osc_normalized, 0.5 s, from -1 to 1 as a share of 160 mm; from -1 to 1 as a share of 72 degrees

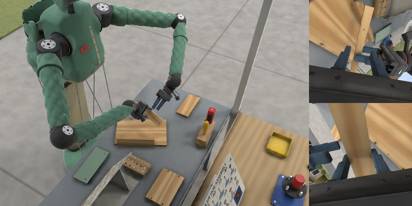R 579 -5 163, 24 66 -71, -24 -67 -70, 50. L 621 28 202, -24 -67 -71, -24 -66 71, 45. Base. Camera 1259 -1173 1612, -34 62 -71, 87 49 2

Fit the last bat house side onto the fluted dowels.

[0.000, -0.002, 0.001, 0.000, 0.000, 0.000, 0.28, -0.017, -0.056, -0.077, 0.000, 0.000, 0.000, 0.18, 0.000, 0.000, 0.000]
